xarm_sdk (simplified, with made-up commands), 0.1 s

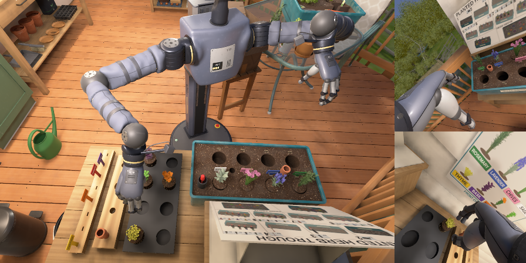R 557 -525 1027, 8 -12 -99, 89 -43 12, 36, tips 15 21 124, 23 73 125, 6 73 125, -10 40 66, -22 40 59. L 484 169 1191, 0 0 -100, -100 0 0, 96, tips 15 12 123, 21 -106 124, 4 -106 125, -13 -107 122, -28 -104 102. Base. Camera 805 -456 1699, -51 26 -82, 41 91 4
right.set_servo_cartesian([556.7, -525.1, 1027.2, 173.0, 4.3, 63.8])
right.set_gripper_position(322)
right.move_thumb(15.2, 21.3, 124.1)
right.move_index(23.4, 72.8, 125.4)
right.move_middle(6.4, 72.5, 125.0)
right.move_ring(-9.9, 40.2, 65.9)
right.move_little(-21.6, 39.6, 59.0)
left.set_servo_cartesian([484.5, 169.4, 1191.4, 179.9, 0.0, -90.0])
left.set_gripper_position(850)
left.move_thumb(15.1, 12.0, 123.1)
left.move_index(21.1, -105.7, 124.2)
left.move_middle(4.0, -106.2, 125.3)
left.move_ring(-12.5, -106.9, 121.5)
left.move_little(-28.1, -104.4, 102.2)
base.move(0.0, 0.0, 0.0)

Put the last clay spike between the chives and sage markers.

right.set_servo_cartesian([560.2, -582.1, 1019.0, 172.9, 4.8, 63.7])
right.set_gripper_position(325)
right.move_thumb(15.2, 21.4, 124.2)
right.move_index(23.3, 72.8, 125.4)
right.move_middle(6.3, 72.2, 125.0)
right.move_ring(-9.9, 40.1, 65.9)
right.move_little(-21.4, 39.5, 58.4)
